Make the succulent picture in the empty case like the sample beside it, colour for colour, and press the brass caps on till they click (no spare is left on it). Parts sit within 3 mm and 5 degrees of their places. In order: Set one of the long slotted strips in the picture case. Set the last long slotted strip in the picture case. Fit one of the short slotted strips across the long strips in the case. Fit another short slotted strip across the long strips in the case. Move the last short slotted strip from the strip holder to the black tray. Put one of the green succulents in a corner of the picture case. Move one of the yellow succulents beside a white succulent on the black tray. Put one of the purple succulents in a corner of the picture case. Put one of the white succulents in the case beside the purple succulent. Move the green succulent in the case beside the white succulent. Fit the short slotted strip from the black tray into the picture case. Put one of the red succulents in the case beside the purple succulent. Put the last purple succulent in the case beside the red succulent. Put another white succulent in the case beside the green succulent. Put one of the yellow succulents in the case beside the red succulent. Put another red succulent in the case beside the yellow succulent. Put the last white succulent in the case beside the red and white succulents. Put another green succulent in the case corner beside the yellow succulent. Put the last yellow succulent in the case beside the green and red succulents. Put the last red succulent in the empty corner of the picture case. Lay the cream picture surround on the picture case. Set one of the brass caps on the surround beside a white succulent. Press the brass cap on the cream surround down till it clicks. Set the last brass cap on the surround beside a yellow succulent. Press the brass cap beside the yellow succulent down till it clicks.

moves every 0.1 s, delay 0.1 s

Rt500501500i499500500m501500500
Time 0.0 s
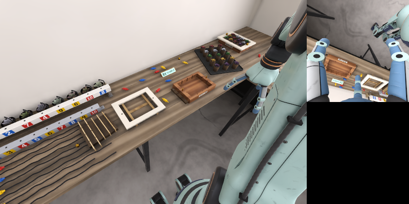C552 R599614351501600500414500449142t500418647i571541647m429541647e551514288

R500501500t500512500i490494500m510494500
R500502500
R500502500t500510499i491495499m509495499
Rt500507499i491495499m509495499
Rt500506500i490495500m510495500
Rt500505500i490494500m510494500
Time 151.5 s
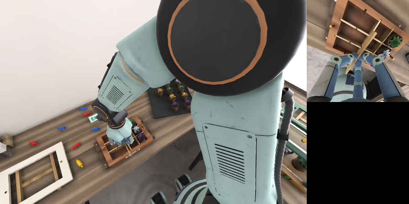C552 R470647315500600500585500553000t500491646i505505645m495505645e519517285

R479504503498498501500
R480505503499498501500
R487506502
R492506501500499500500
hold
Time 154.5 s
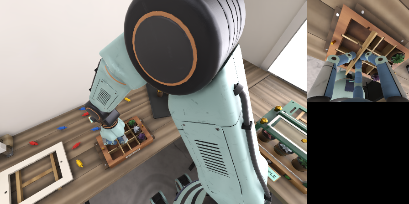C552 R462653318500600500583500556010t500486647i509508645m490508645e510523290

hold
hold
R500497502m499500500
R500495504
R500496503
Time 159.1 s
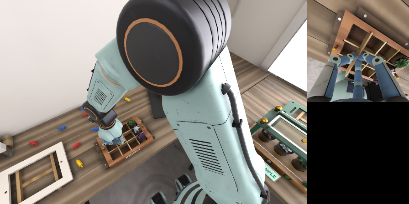C552 R460655317500600497584501554000t500490646i505504645m495504645e508524291

R500489500
R500490500
R500494500
R500498500
hold
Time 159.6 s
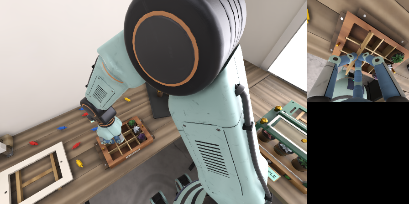C552 R460650317500600497584501554000t500490645i505504645m495504645e510522289

hold
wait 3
R500501500501500500500
R500502499502500501500
R500502498503500501500
R500502499503500501500
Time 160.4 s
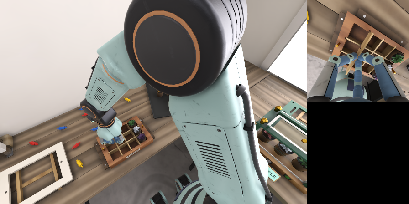C552 R460651317499600499584501554000t500490645i505504645m495504645e511522289

R500503500502500501500
R500504500
R500505500
R500505500
R501505500
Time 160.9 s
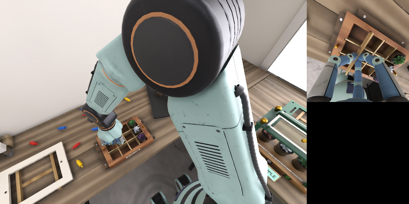C552 R460653317498600502584500554000t500490645i505504645m495504645e510522289

R501504500
R500503500
R500502500
hold
hold
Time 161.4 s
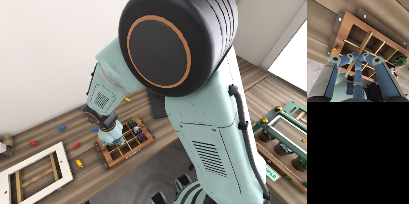C552 R460654317499600502584500554000t500490646i505504645m495504645e509523290

R501496499
R501491499
R501489500
R500490500
R499494500
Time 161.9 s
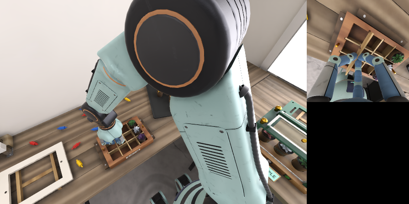C552 R460651317498600502584500554000t500490645i505504645m495504645e511522288

hold
hold
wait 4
R500503500
R501505500
R501506500
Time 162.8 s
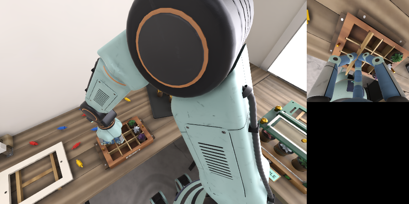C552 R460651317499600502584500554000t500490645i505504645m495504645e511521288

R500505500
R499505500
R500505500
R500505500
R500504500
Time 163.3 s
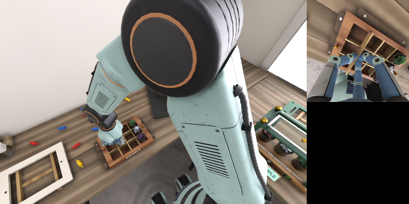C552 R460653317498600502584500554000t500490646i505504645m495504645e510523289

hold
R500502500
hold
hold
hold
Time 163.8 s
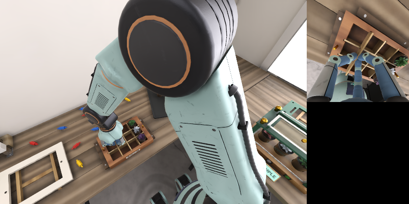C552 R460655317498600502584500554000t500490645i505504645m495504645e509523290

R500501500
R501503500
R501506500
R500507500
R500507500
R500507500
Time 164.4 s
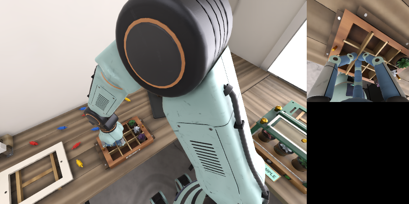C552 R460657317498600502584500554000t500490646i505504645m495504645e508524290

hold
hold
hold
Rt500511494i486492491m513492491
Rt500499500i499500500m501500500
R500499500t500498500i502501500m498501500
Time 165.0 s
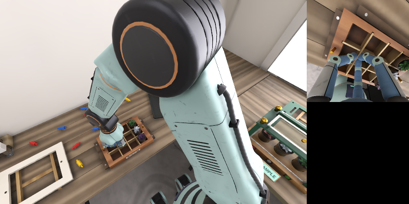C552 R460658317499600502584500554000t500490646i505504645m495504645e507525291

R500498499t500497500i503502500m496502500
R500494499t500490500i510506500m490505500
R500488500t500478500i518510500m479511501
R500482500t500484500i517509500m481510501
R502479502t500492500m488506501
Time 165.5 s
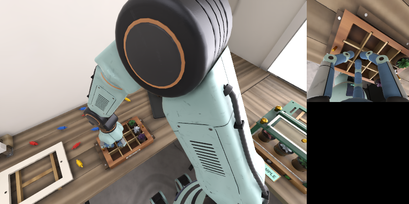C552 R460655316498600502584500554024t500476646i515510646m485510645e508524290

R507479513500499501500
R513482525500498500500i502501501
R520490537500498500500
R523497544500497500500
R525500547500497499500
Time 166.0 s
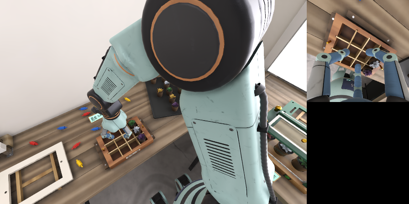C552 R465646326498600502583501556047t500468646i527516647m473516646e516520289

R525500546500497499500
R526500547500497500500
R526500548500497500500
R526500547501497499500
R525500547501497499500
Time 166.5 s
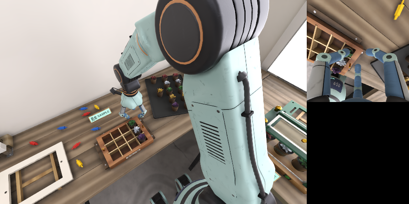C552 R479646352498600500579502561047t500468646i527516647m473516646e519524299

R525500547501497499500
R525500547501497500500
R526500547500497500500
R526500547500497499500
R525500547501497499500
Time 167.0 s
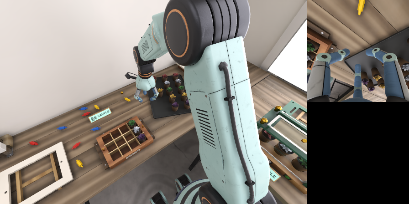C552 R494646377498600500576501565047t500468646i527516647m473516646e522531312

R525500547501497500500
R525500547500497500500
R526501548500497499500
R525501547501497499500
R524500546501497500500
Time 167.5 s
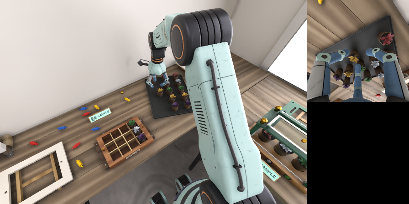C552 R508646403499600500572501569047t500468646i527516647m473516646e526544327

R524500544500497500500
R521501539500497500500
R515502529
R509503518
R504502508
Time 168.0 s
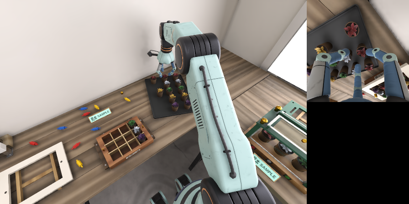C552 R520647424499600499569501573047t500468646i527516647m473516646e532562340

hold
hold
hold
hold
R500504500
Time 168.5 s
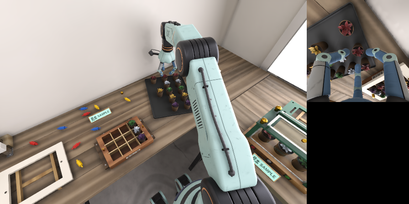C552 R521647426500600500569501573047t500468646i527516647m473516646e532565342

R500510500
R500516500
R500517500
R500515500
R500512500
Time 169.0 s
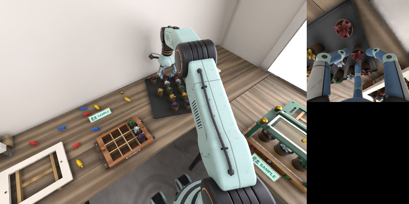C552 R521654426500600500569501573047t500468646i527516647m473516646e532567343

hold
hold
R500500500
hold
Rt500504500i495497499m504498500
hold
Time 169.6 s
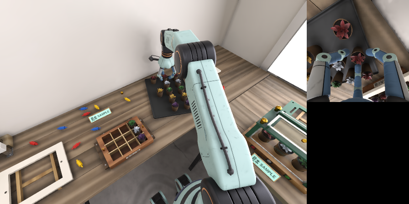C552 R521656426500600500569501573046t500468646i527516647m473516646e532568343

Rt500504500i495497500m504498500
Rt500504500i496498500m504498500
Rt500504500i496498500m504498500
Rt500499500i500499500m504498500
Rt500501499i498498499m501499499
Rt500505498i493496497m505497497
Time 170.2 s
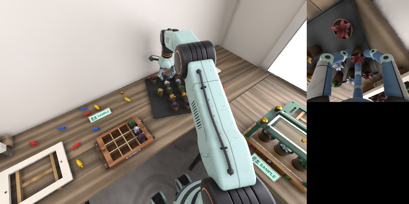C552 R521656426500600500569501573035t500473647i521513647m479513647e532568343

Rt500510497i489494495m509495496
Ri489494495m510494496
R500498500
R500492500
R500484500
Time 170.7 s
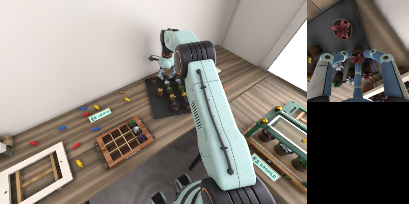C552 R521656426500600500569501573032t500475646i520512646m480512646e532568343

R500471500
R500462498500499500500
R497461490500496500500
R493467480500492499500
R489479472500485499500
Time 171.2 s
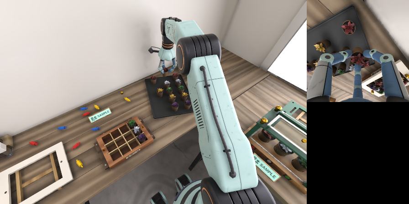C552 R520640424500600500567500574032t500475646i520512646m480512646e532560339

R488492467500480500500
R486499464500478500500
R485500461499478500500
R485500459499477500500
R485500459500477500500
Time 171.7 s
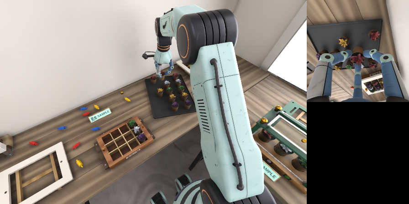C552 R513635406500600500537499593032t500475646i520512646m480512646e529541326

R485500459500478500500
R485500460499478500500
R485500460499478500500
R485500459499477500500
R486500460499478500500
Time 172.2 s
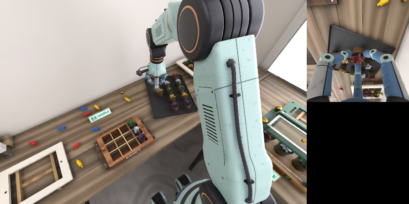C552 R505635384500600501495499600032t500475646i520512646m480512646e527529311

R485500459499478500500
R485500460499478500500
R485499459500477500500
R485499459500477501500
R485500460499478500500i490493496
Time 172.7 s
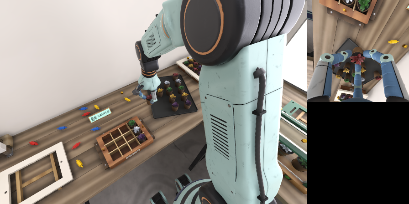C552 R497635362500600501454500589032t500475646i520512646m480512646e527520298

R485500461499478500500
R485500461499478500500
R486500460499478500500
R485500459499477500500
R485500460499478500500
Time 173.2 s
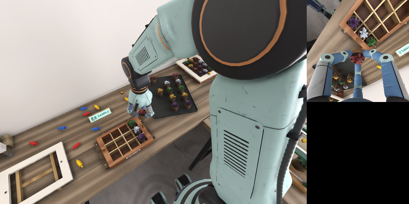C552 R488635341500600501422500562032t500475646i520512646m480512646e528515287

R486500462499478501500
R487500466500478501500
R489503470500479500500
R492513477499486500500
R494523484499494500500
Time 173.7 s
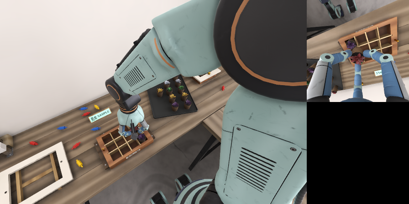C552 R481635321500600501403500525032t500475646i520512646m480512646e530513279

R496524491
R499518497
R500509500
hold
R500500500
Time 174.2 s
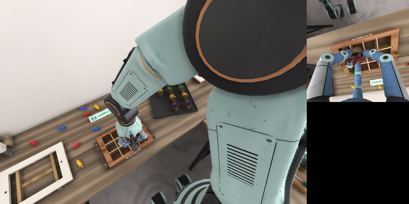C552 R479645316500600500402500520032t500475646i520512646m480512646e524515283

hold
hold
R500505501
R500510501
R500516500
R500519500
